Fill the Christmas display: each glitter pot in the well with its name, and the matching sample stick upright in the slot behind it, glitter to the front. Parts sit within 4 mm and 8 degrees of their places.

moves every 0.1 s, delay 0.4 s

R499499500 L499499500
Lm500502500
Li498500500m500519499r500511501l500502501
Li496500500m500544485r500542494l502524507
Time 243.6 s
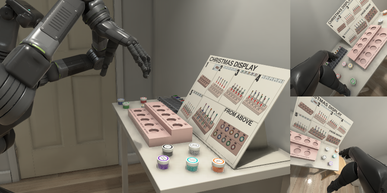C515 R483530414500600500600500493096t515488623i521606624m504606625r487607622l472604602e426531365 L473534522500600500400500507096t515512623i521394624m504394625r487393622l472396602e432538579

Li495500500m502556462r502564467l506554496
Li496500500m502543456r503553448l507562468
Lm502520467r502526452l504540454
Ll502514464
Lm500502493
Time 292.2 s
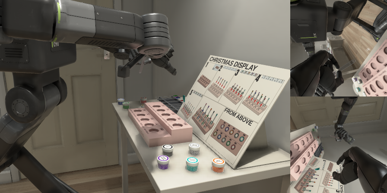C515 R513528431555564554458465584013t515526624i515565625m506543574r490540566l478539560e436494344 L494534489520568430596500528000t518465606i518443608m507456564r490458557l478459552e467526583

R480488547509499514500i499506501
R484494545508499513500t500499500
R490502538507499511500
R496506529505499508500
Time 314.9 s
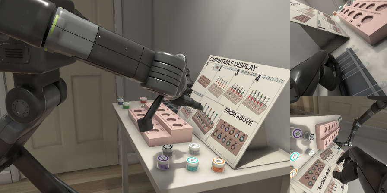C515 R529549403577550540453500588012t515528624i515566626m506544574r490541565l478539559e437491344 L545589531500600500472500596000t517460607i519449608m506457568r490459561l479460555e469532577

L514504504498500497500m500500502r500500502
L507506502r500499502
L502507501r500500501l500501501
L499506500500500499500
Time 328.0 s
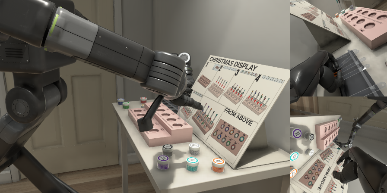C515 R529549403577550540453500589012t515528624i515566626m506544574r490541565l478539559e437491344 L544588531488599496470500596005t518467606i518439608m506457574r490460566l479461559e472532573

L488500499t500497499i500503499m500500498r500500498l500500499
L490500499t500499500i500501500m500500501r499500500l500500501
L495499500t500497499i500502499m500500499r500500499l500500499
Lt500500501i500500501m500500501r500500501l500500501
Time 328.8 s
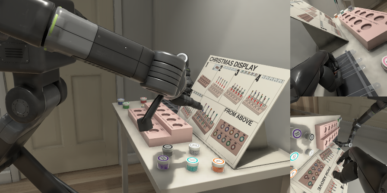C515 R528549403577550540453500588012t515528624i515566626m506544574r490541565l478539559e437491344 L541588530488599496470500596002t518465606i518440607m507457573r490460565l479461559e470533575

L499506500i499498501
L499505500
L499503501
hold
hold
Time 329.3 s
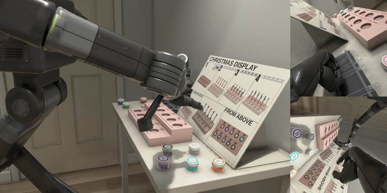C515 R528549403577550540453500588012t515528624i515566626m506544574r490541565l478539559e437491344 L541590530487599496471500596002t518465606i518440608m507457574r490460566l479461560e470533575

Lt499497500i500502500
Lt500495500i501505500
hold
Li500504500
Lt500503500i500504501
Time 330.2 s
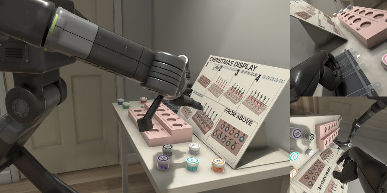C515 R529549403577550540453500589012t515528624i515566626m506544574r490541565l478539559e437491344 L541590530487599496471500596000t518462606i519445607m507457574r490460566l479461560e470534574

L500497500m500500497r500500497
L500493500i500502500m500500497r500500497l501499497
L499488500t500497499m500500497r500500497
L499485500m500500497r500500497l500500498
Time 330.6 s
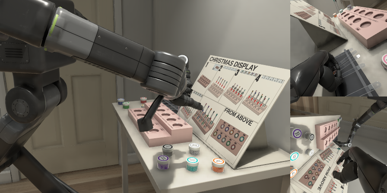C515 R529549403577550540453500588012t515528624i515566626m506544574r490541565l478539559e437491344 L541591530487599496471500596000t518462605i519449606m507457572r490460564l479461558e470534575

L499484500m500500497r500500497l500500498
L500487500t501496499i501503499m500500497l500500498
Lm500500497r500499498l500499498
L499497500m500499498
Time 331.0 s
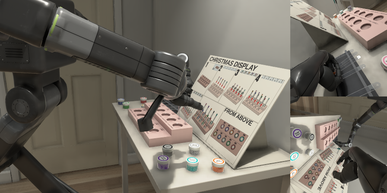C515 R529549403577550540453500588012t515528624i515566626m506544574r490541565l478539559e437491344 L541588531487599496471500596000t517461605i519449607m507457569r490460561l479460555e470533575

Lt500498499i500502499r499499499l500499499
Lm500499501r499499500l500500501
Lr499499501
L500501500502499499500i500501499m500500502r500500502
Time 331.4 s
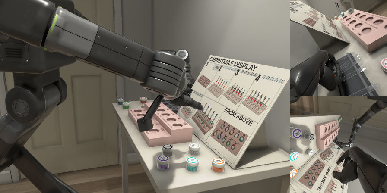C515 R529549403577550540453500589012t515528624i515566626m506544574r490541565l478539559e437491344 L542584530488599496471500596000t518460606i520449608m507457566r491459559l479460553e470532576

L501503498505497496500
L502505496508495494500m500501502l501500501
L503507495509493493500e496498506
L504507495509493493500
L504506495508494493500
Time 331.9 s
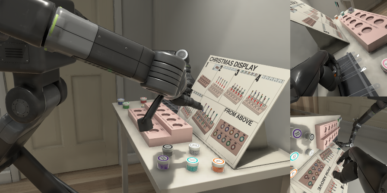C515 R529549403577550540453500588012t515528624i515566626m506544574r490541565l478539559e437491344 L542585530490599499470498595000t517460606i519449607m507456567r490459560l478460554e469532577

L502505497506496495500
L500506499
L499505500501499499500
L499504500
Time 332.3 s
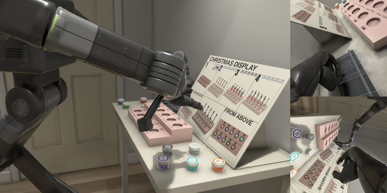C515 R528549403577550540453500588012t515528624i515566626m506544574r490541565l478539559e437491344 L544588529498599511460489591000t517460606i519449607m507457568r490459560l479460555e468531578

L499502500500501500500
L499501499500502500500
L500501498500503500500t500499499
L501501496500505500500
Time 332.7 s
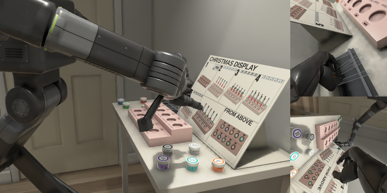C515 R529549403577550540453500589012t515528624i515566626m506544574r490541565l478539559e437491344 L544590528500599514458487590000t517460606i519449607m507457568r490459560l479460555e468532578

L501500495500507500500
L501500494500508500500
L501500495500508500500
L501500495500507500500
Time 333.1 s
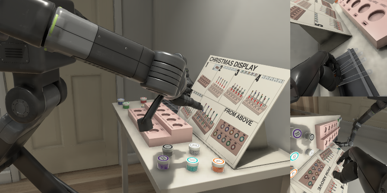C515 R528549403577550540453500588012t515528624i515566626m506544574r490541565l478539559e437491344 L545590528501599514462487592000t517461606i520450606m507457568r490459560l479460555e469532577

L500500496501505500500
L499499499501503500500
L499496501500501500500
L499492501
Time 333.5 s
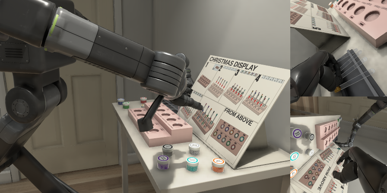C515 R529549403577550540453500588012t515528624i515566626m506544574r490541565l478539559e437491344 L546590525503599514472488595000t517461606i520450607m507457568r490459560l479460555e471532574

L500490502498499501500t500499500i500499500r500500501
L499493506495497503500t500502500i499495500m499500502r500500502l500500502
L498497511493495506500t500506501i499491501m499499504r500499503l500501504
L497499513491493507500t500507501i498490501r500499503l500501504
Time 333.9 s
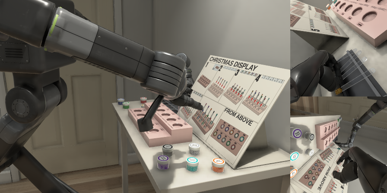C515 R529549403577550540453500589012t515528624i515566626m506544574r490541565l478539559e437491344 L546589525503599514474487596000t517461606i519449607m507457568r490459560l479460555e472532574

L498498512491493507500i499493501m500500502r500500502l500501503
L498498512491494507500t500502500m500500502r500500502
L498498508493496505500r500501501
L498499504m500500502r500501501
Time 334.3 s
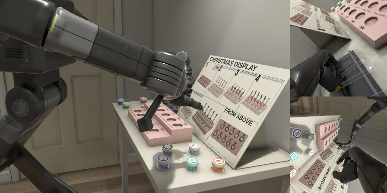C515 R529549403577550540453500589012t515528624i515566626m506544574r490541565l478539559e437491344 L545588528495600505469494595002t517465606i518441608m506456571r490458563l479460558e471532575

Lr500501501
hold
hold
L496499499501500498500t501496500i501504500
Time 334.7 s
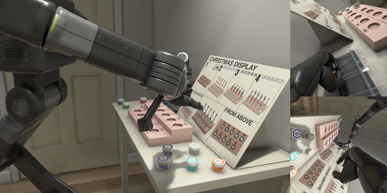C515 R529549403577550540453500589012t515528624i515566626m506544574r490541565l478539559e437491344 L544587531488599495463500593006t517467606i518438608m506456573r490459565l478461559e470532576

L493500497502500496500
L488501496502500494500i500504500
L485501495503500493500t500498500i500504500
L486500495503500494500i500504500
L490500495502500495500t500499500i501504500
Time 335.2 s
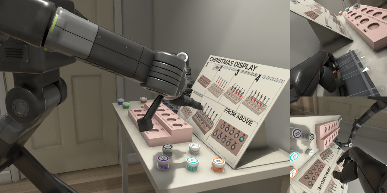C515 R529549403577550540453500589012t515528624i515566626m506544574r490541565l478539559e437491344 L544587531490599496463500593003t517466606i518439608m506456574r490459566l478461559e468533577

L494500498t500498500i501504499
Lt500498500
L499499500t500496500
Lt500496500i500501500
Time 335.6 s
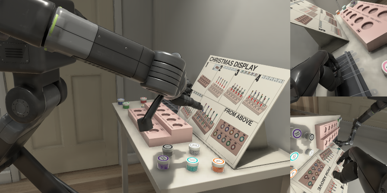C515 R528549403577550540453500588012t515528624i515566626m506544574r490541565l478539559e437491344 L539588529499600500463499593000t518463606i519444609m506456574r490459566l478461559e462533582

Lt500496500
L499500500t500499499i500502499m500500499
L499504500t500499498i500503498m500500497r500500498l501500498
L499506499t500499498r500500497l501500497
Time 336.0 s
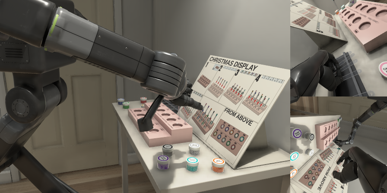C515 R529549403577550540453500588012t515528624i515566626m506544574r490541565l478539559e437491344 L538588528500600500463500593000t518460607i519447608m506456574r490459566l478461559e462533583

L500506499m500500497
L501503500m500500497r500500497l500499498
L502501502r500499498
L506501504l500499499
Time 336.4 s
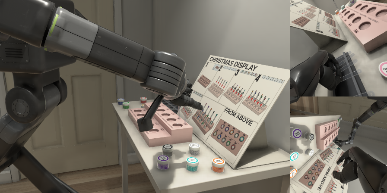C515 R528549403577550540453500588012t515528624i515566626m506544574r490541565l478539559e437491344 L538589528500600500463500593000t518459606i519447608m506456573r490459565l479461559e462534583

L510501505m500500499l500500499
L512501506i500502500
L511500505
L507498504
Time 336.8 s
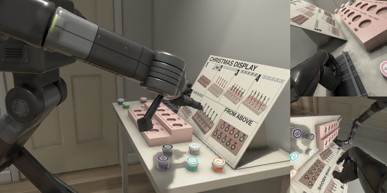C515 R528549403577550540453500589012t515528624i515566626m506544574r490541565l478539559e437491344 L539590528500600500463500593000t517460606i519448607m506456569r490459561l479460556e463534581

L503493503
L505490504499500499500t500499500i500501500
L512490506498500499500t500504501i499495500m500500502r500500502l500500502
L518494508497500499500t500509501i499490500m500499503l500500503
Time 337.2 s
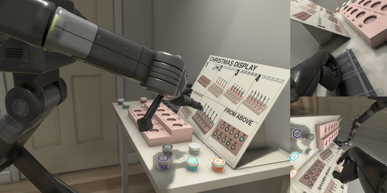C515 R528549403577550540453500589012t515528624i515566626m506544574r490541565l478539559e437491344 L543590530500600500463500593000t517460606i519449607m506456568r490459561l479460555e465534579

L523498509497500499500t500510500i498488500m500499504
L522501508497500498500m500500502r500500502
L517503506497501498500m500500502l500500501
L510506504i500499500r500500502
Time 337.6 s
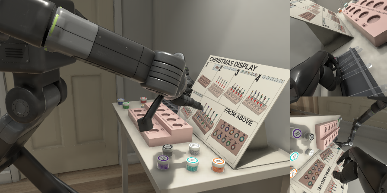C515 R528549403577550540453500588012t515528624i515566626m506544574r490541565l478539559e437491344 L547588532501600499463502593000t517461606i519446607m506456569r490459562l478460556e468533577

L504507502499500499500m500500501l500500501
L500507500m500501501r500501501
L499506501r500501501
L499504501m500501501l501501501
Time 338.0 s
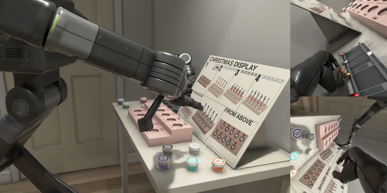C515 R529549403577550540453500589012t515528624i515566626m506544574r490541565l478539559e437491344 L556589535502600494464507593010t517470606i518436608m506456573r490459564l478460558e474533570

hold
hold
hold
Lt500499500i500501500
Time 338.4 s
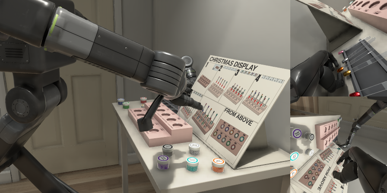C515 R528549403577550540453500589012t515528624i515566626m506544574r490541565l478539559e437491344 L556592535503600493464507593009t517470606i518436608m506456574r490460566l478460559e474534569

Lt501496499i501504499m500500498r500500498l500500498
Lt500495500i500505500m499500500r499500500l500500499
Li500505500l500499500
Li500504501m500500501r500500501l500500501
Lt500499500i501505500
Li500501500
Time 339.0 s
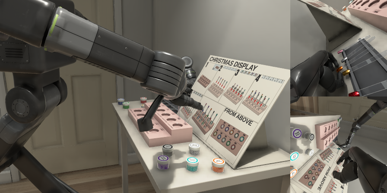C515 R529549403577550540453500589012t515528624i515566626m506544574r490541565l478539559e437491344 L556592535503600493464507593006t518468606i518438607m506457573r490460565l479461559e474534569

Lt500500499i500502498
Lt501497497i501503497m500500498r500500498l500500498
Lt501496497i501506497m500500497r500500497l501500497
Li501505498m500500497
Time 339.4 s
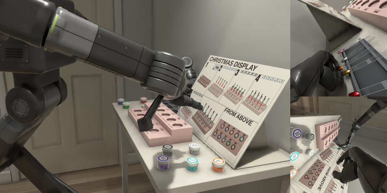C515 R529549403577550540453500589012t515528624i515566626m506544574r490541565l478539559e437491344 L556592535503600493464507593002t517466607i518441609m506457574r490460566l479461560e474534569

Lt500495498i500506498m500500497r500500497l501499497
Lt500494498i501505498m500500497r500500497
Lm500500497l501500498
L499497500i501506498m500500497r500500497l500500498
